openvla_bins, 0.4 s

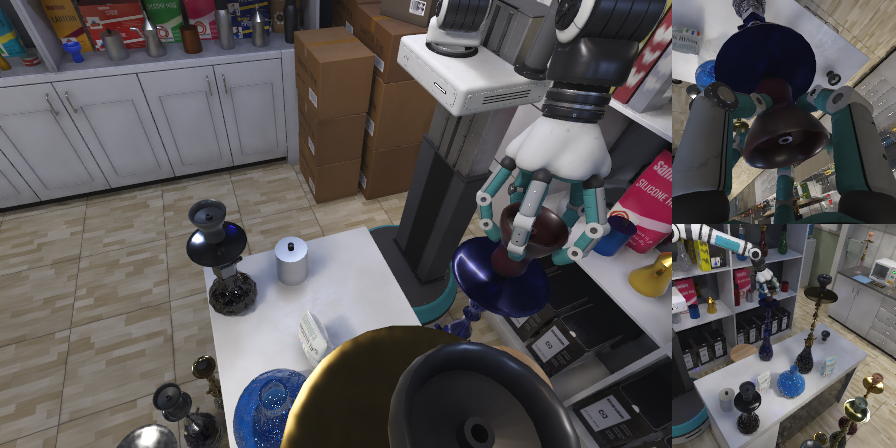R 244 18 451, -8 90 43, -7 42 -90, 64, tips 0 -33 145, 31 -9 145, 25 35 145, -25 36 146, -34 -10 145. Camera 929, 5 -67 -74

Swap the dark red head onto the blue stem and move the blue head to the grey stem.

128 133 134 128 128 128 79 128 127 129 128 128 128 128 128 127 129 129 128 128 128 128
